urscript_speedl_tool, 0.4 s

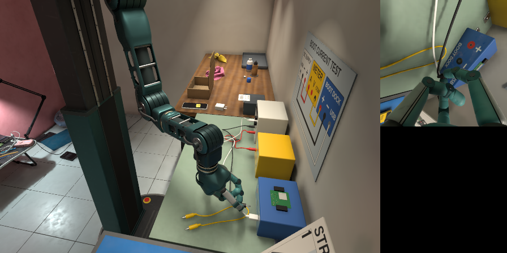R 134 570 462, 63 76 -15, 74 -65 -18, 19, tips 0 28 104, 7 4 146, -14 8 150. Base. Camera 629, -1 54 84, 100 2 0

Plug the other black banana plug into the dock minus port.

speedl(in_tool([0.025, -0.002, 0.018, 0.00, 0.02, -0.02]), a=5)
rq_move(248)
set_thumb([0.000, 0.000, 0.000])
set_index([0.000, 0.000, 0.000])
set_middle([0.000, 0.000, 0.000])
set_base([0.000, 0.000, 0.000])
